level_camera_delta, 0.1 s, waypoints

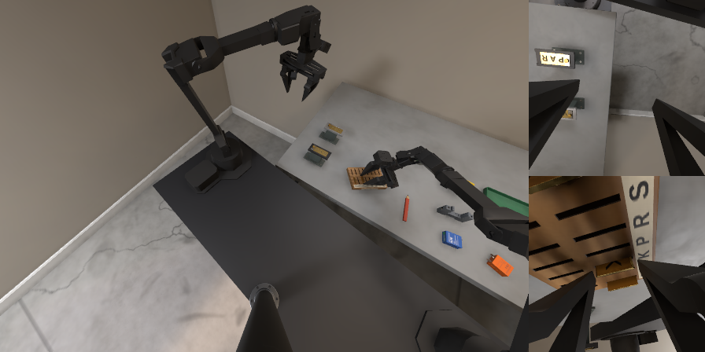R 421 654 355, -55 84 -1, 0 -1 -100, 39. L 111 393 552, -2 100 -2, -71 0 70, 66. Camera 689, 0 87 49, 100 0 0

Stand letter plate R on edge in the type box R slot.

R502493500501500500500 L500499500500500500500
